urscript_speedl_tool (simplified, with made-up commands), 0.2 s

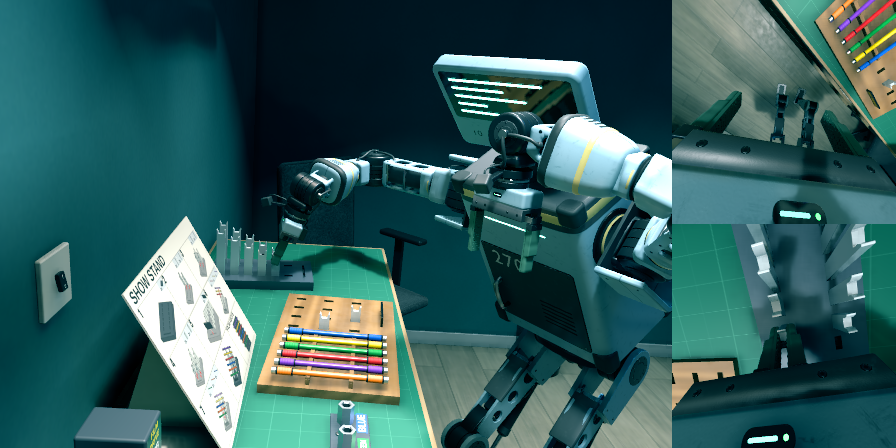R -126 531 1524, -35 93 -3, -10 -1 100, 9. L 302 311 993, 0 100 0, -53 0 85, 110. Base. Camera 601, 2 27 96, 100 -6 0

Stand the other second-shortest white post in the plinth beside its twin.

right: speedl(in_tool([-0.011, 0.000, 0.028, 0.00, 0.00, 0.00]), a=5)
right: rq_move(254)
left: speedl(in_tool([0.000, 0.000, 0.000, 0.00, 0.00, 0.00]), a=5)
left: rq_move(0)
set_base([0.000, 0.000, 0.00])
